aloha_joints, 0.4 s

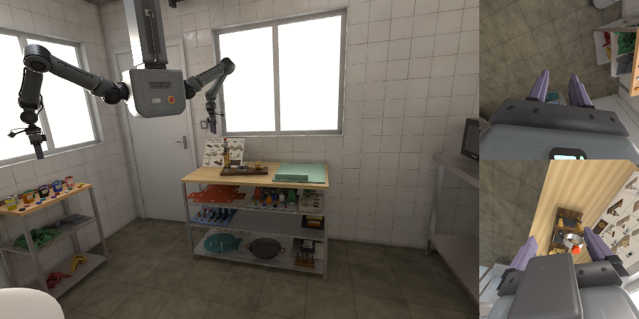R joints 37 127 -79 139 -46 -3 38, 136 -502 389, 0 0 -100, 91 -41 0, 94. L joints 32 126 -71 117 -47 13 2, 169 619 416, 0 0 -100, 100 0 0, 40. Torso joints 764. Base. Camera -1509 650 655, 73 -63 -25, -66 -75 -7
[0.551, 2.198, -1.242, 2.051, -0.828, 0.221, 0.040, 0.43, 0.650, 2.220, -1.371, 2.419, -0.808, -0.056, 0.661, 1.00, 0.764, 0.000, 0.000, 0.000]

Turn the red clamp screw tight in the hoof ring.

done
